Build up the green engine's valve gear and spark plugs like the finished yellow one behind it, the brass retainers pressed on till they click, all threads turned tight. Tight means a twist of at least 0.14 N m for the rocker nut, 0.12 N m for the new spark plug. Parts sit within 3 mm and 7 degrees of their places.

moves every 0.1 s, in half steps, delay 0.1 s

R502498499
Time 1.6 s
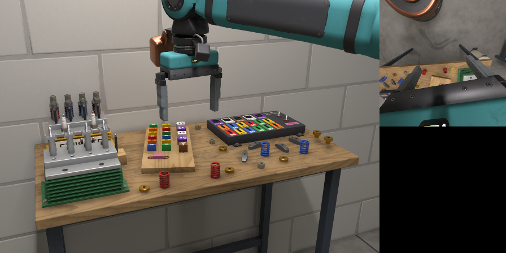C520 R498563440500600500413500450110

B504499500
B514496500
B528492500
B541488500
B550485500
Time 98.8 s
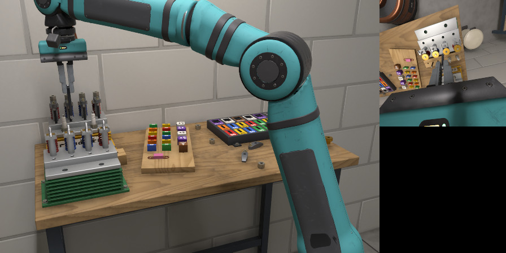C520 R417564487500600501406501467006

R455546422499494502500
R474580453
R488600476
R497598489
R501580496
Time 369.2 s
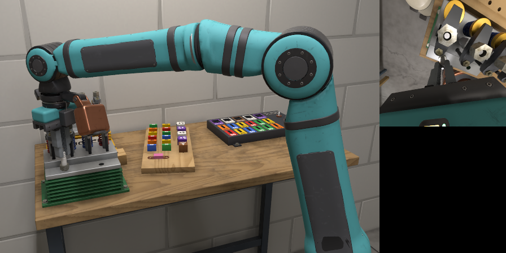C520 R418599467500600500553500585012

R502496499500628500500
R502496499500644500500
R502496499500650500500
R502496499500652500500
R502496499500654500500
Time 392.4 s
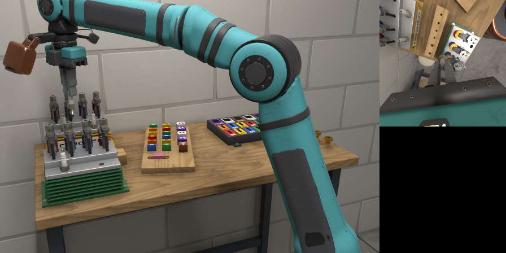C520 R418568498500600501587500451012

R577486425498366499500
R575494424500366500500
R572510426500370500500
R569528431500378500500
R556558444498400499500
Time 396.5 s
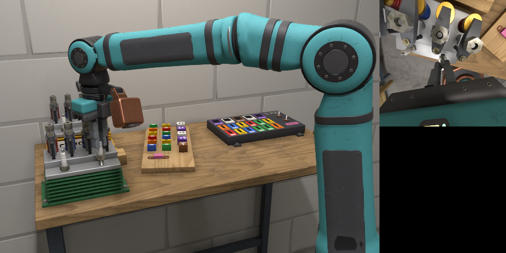C520 R440596476500600500563501578012

R503500497
R502502499
hold
R502504501
hold
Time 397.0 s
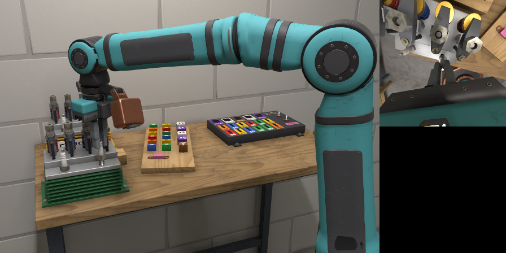C520 R440597476500600500563500578012

hold
R502502499
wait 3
R504502501
R504502499
R505502497
R503502497
R501502498
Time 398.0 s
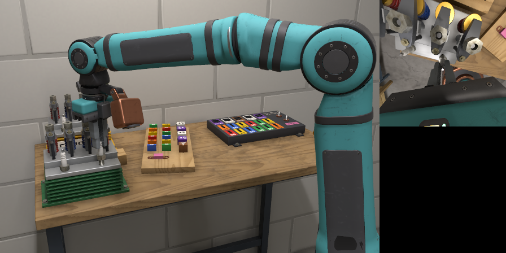C520 R440597476500600500563500578012

hold
R502502501
hold
hold
R504498499502498499500
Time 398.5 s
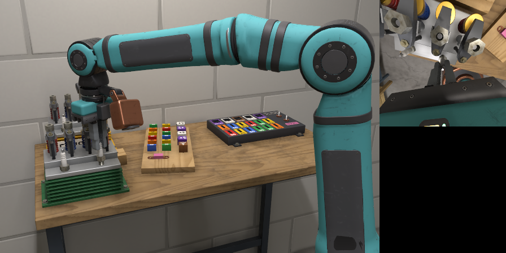C520 R440598476500600500563500578012

R504502499
R504504499
R504504501
R504504501502500499500
R504504501
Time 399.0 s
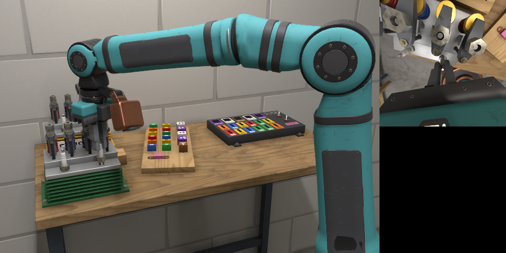C520 R440598476500600501562499578012

R502506499
hold
R502504499
R502504501
hold
R502506501
hold
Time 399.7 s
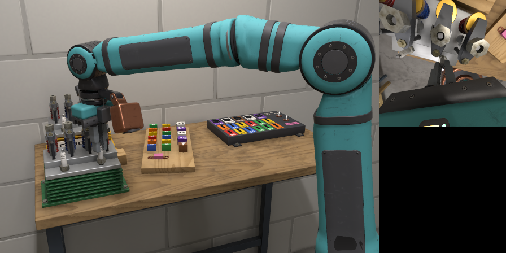C520 R440599476501600501562498578012

R502504501
hold
R504502501
R502498499500500500500
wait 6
R502500499
R502502499
R502506499
R502508499
R502496499
hold
hold
hold
hold
hold
R502496499499546502500
R502494499498592501500
R502494499498630501500
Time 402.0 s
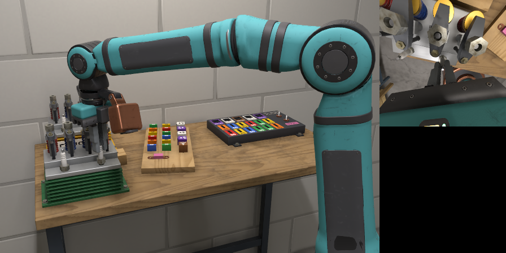C520 R440599476501600501570499571012

R502494499499644502500
R502494499499650502500
R502494499500648500500
R502494499500624500500
R502494499500594500500
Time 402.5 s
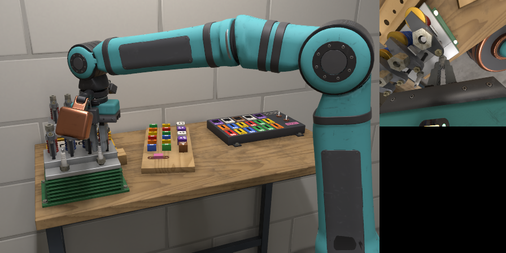C520 R440599476501600500599499484012

R502494499500568500500
R502494499500556500500
R502494499500552500500
R502494499500554500500
R502494499502578501500
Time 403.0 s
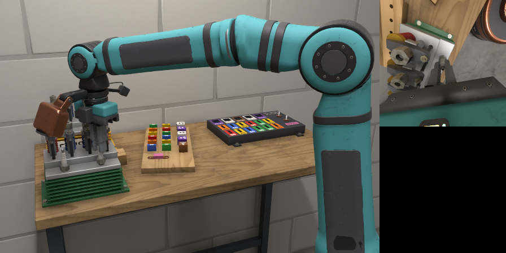C520 R440599476500600500581499441012

R502494499502608501500
R502494499502632501500
R502494499500646500500
R502494499500650500500
R502494499500652500500
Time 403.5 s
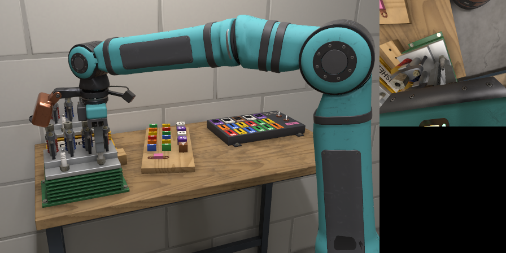C520 R440599476500600500517500401012

R502494499501654498500
R502494499501654498500
R502494499501654498500
R502494499501654498500
R502494499501654498500
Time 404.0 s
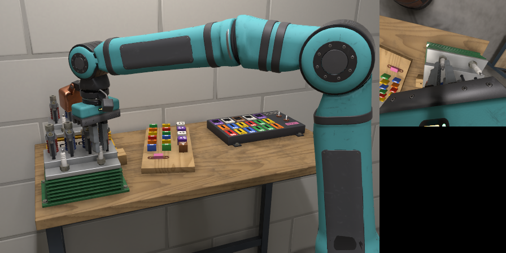C520 R440599476500600500418500443012

R502494499501654498500
R502494499500654500500
R502494499500654500500
R502494499501654498500
R502494499501650498500
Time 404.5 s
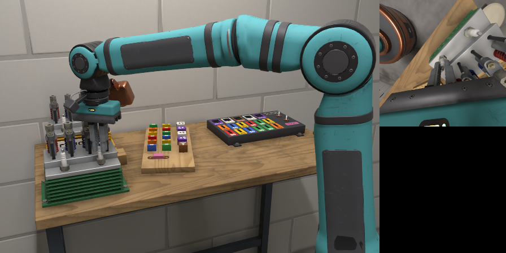C520 R440599476499600500405499533012

R502492499501626498500
R502492499500596500500
R502492499500570500500
R502492499500558500500
R502492499500552500500
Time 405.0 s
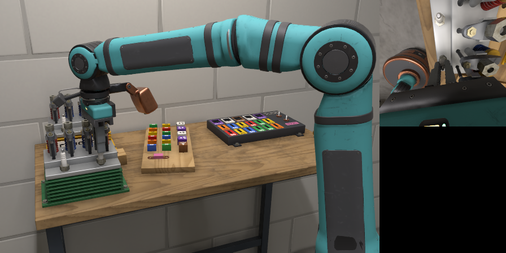C520 R440600476500600500452499588012

R502492499500552500500
R502492499500574500500
R502492499500602500500
R502492499500594500500
R502492499500564500510
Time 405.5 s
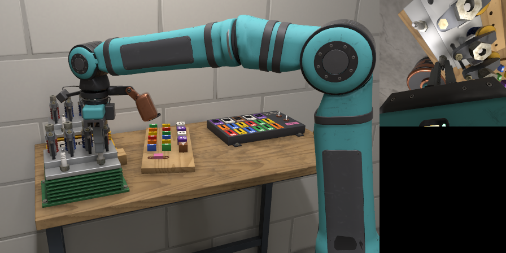C520 R440600476500600501499499600012

R502492499500530500509
hold
hold
hold
hold
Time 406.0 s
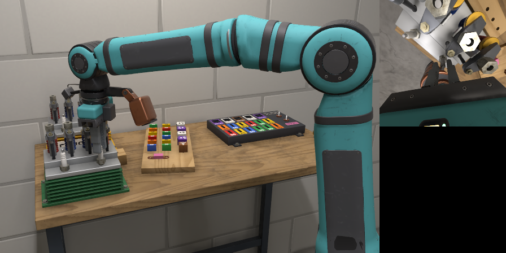C520 R440599476500600501519499598021

R502500501498496499500
R502500499498462499500
R504498499500418500500
R504498499500378500500
R502498499500358500500
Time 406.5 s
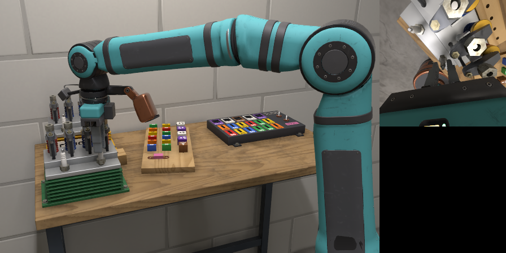C520 R440599476500600500495500600021

R502498499500350500500
R502498499499346502500
R502496499499346502500
R502496499499346502500
R502496499499346502500
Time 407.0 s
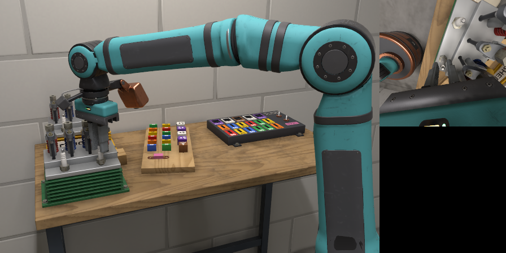C520 R440599476500600500413500549021

R502498499499346502500
R504498499499346502500
R504498501501346502500
R502498501501346502500
R502496499499346502500
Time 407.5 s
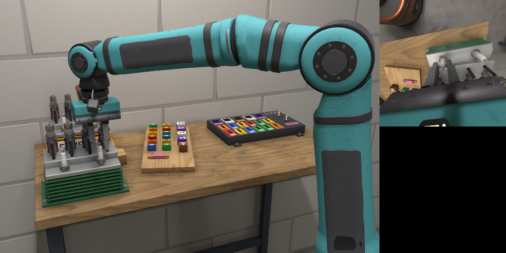C520 R440599476500600500414500450021

R502496499499346502500
R502496499500346500500
R504496499499346502500
R502498499500346500500
R502498501498346499500
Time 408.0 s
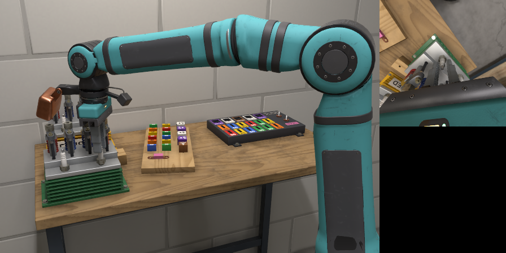C520 R440599476500600500510500400021

R502498501498344499500
R502498501498344499500
R504496499498346501500
R504496499498346501500
R502496499499346502500
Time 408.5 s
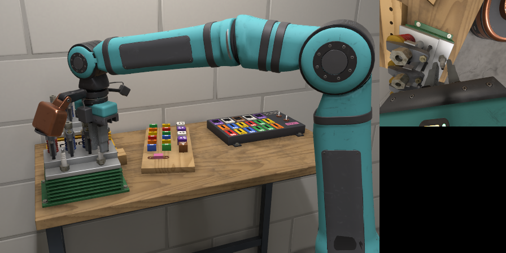C520 R440599476500600500586500449021

R502498501500346500500
R502498499500346500500
R502498501500346500500
R502498499500348500500
R502496499500382500500
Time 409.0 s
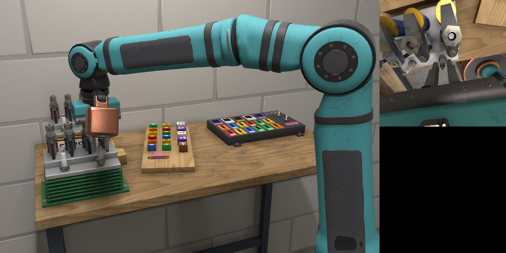C520 R440599476500600500587500549021

R502496499500428500500
hold
hold
hold
hold
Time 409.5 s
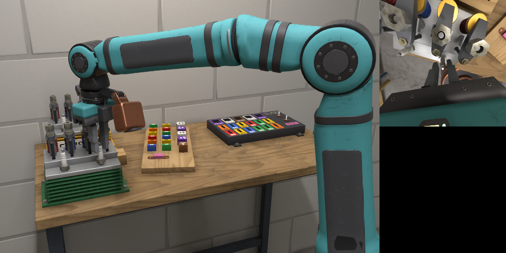C520 R440599476500600500560500580021

R502498499500500500480
hold
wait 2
R502498499500504500500
R502498499500538500500
R502498499500582500500
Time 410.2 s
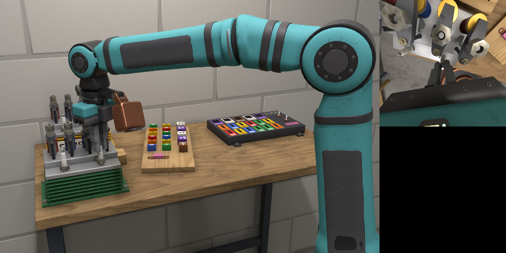C520 R440599476500600500560500580012

R502498499500620500500
R502498499500642500500
R502498499500650500500
R502498499500654500500
R502498499500654500500
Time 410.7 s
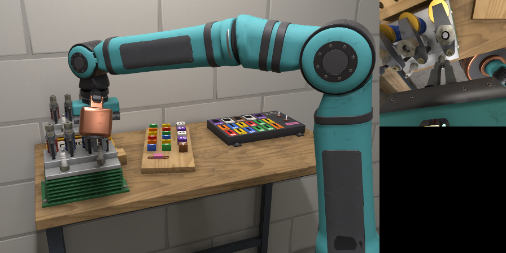C520 R440599476500600500598500519012

R504498499500654500500
R504498499500654500500
R504498499500654500500
R504496499501654498500
R504496499501654498500
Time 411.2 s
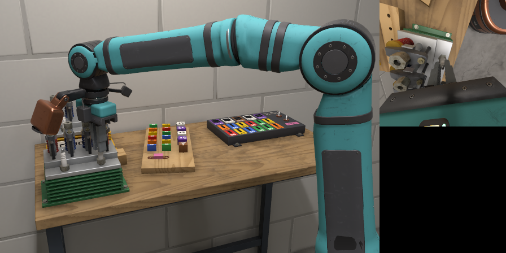C520 R439599476500600500567500425012

R504496499501654498500
R504496499501654498500
R504496499501654498500
R505496497501654498500
R505496497501654498500
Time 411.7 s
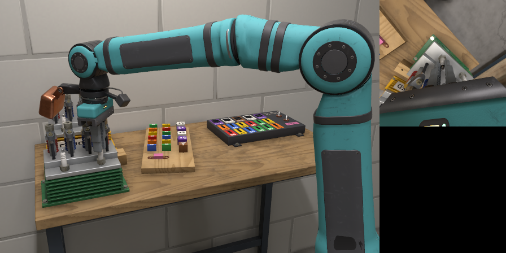C520 R439599476500600499469499405012

R505496497501656498500
R505496497501656498500
R503496497501654498500
R503496497501654498500
R503496497501654498500
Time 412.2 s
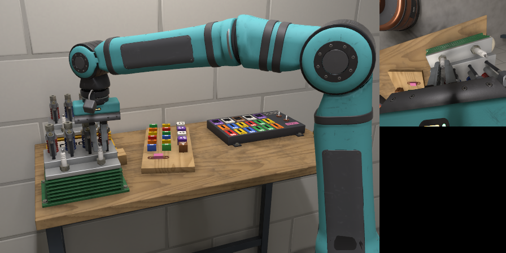C520 R440599476499600500402499479012

R503496497501654498500
R503496497501654498500
R502496499500654500500
R502496499500654500500
R502496499498654499500
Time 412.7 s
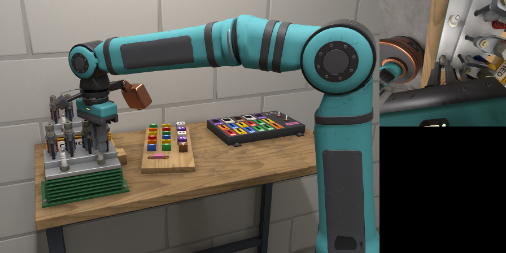C520 R440599476500600501432499573012

R502496499498652499500
R502496499500618500500
R502496499500572500510
R502496499500534500509
hold
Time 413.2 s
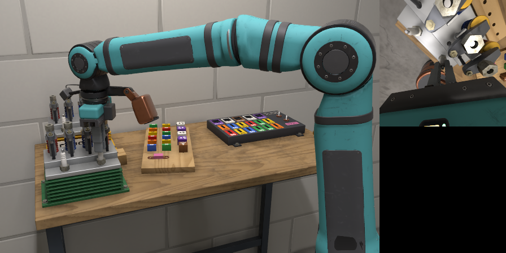C520 R440599476500600501514499599015

hold
R502496499498496499500
R502496499500462500500
R502496499500416500500
R502498499499378502500
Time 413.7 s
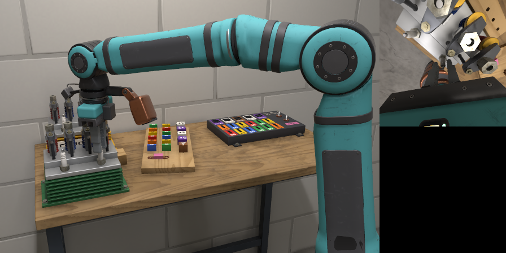C520 R440599476500600500515500599021

R502498499499358502500
R502498499500350500500
R502496499500346500500
R502496499500346500500
R502498501499346502500
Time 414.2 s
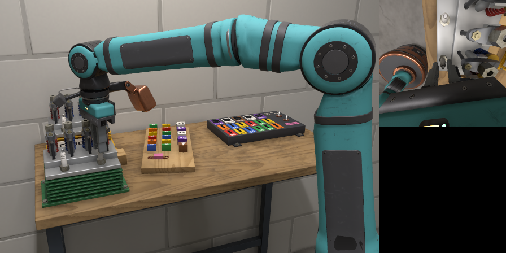C520 R440599476500600500432500573021

R502498499499346502500
R502498499499346502500
R502496499499346502500
R504496499499346502500
R504496501499346502500
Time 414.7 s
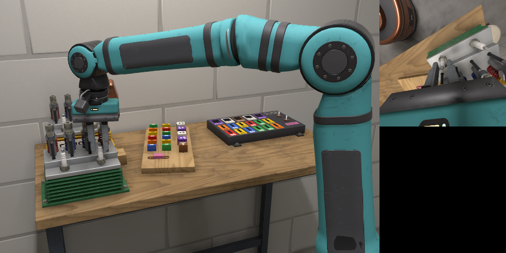C520 R439599476500600499405500469021

R504498499499346502500
R502498499499346502500
R502498499499346502500
R502496501499346502500
R502496501499344502500
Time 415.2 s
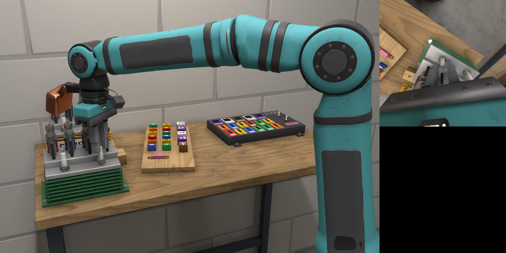C520 R440599476500600500469500405021

R502496501499344502500
R502498499500346500500
R502498499500346500500
R502498499500346500500
R504496499498346499500
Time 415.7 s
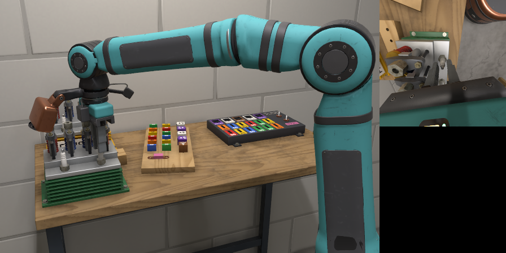C520 R440599476500600500574500433021

R504496501498346499500
R502496501498346499500
R502498501500346500500
R502498499500346500500
R502498499500348500500
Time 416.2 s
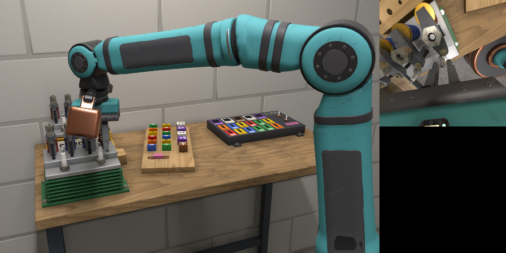C520 R440599476500600500598500519021

R502498499500382500500
R502498499500428500500
hold
R502496499
hold
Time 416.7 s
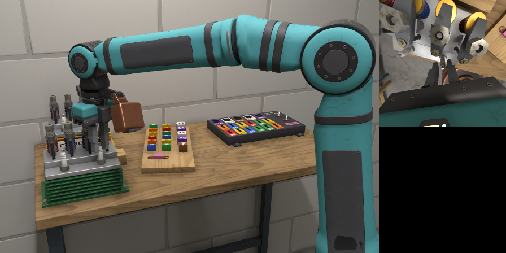C520 R440599476500600500561500579021

hold
R502498501500500500480
hold
hold
hold
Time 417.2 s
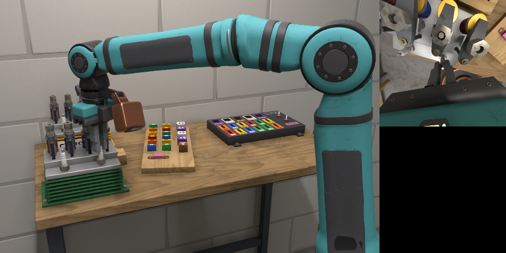C520 R440599476500600500560500580012

R502498499500502500500
R502498499500538500500
R502498499500582500500
R502498499500622500500
R502498499500642500500
R502498499500650500500
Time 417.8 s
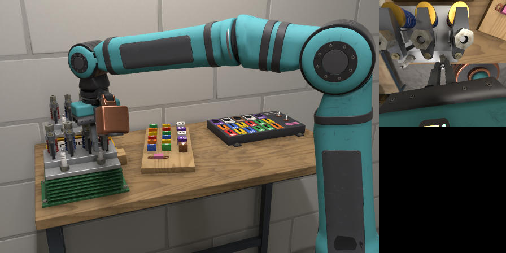C520 R440599476500600500592500539012

R502498499500652500500
R502496499500654500500
R504496499500654500500
R504496499500654500500
R504496499500654500500
